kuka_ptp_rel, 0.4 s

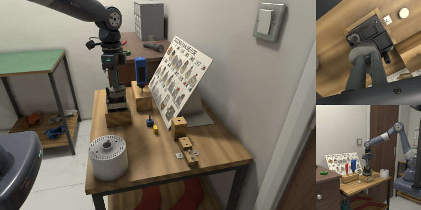R joints -32 30 85 0 65 -131, 440 240 167, 0 0 -100, 28 96 0, 11. Torso joints 476. Base. Camera 435 -463 468, 20 85 -50, 97 -23 -1

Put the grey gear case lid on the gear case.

PTP_REL {A1 0.06, A2 0.28, A3 0.44, A4 0.00, A5 -0.72, A6 -0.06}
GRIP(0.2)
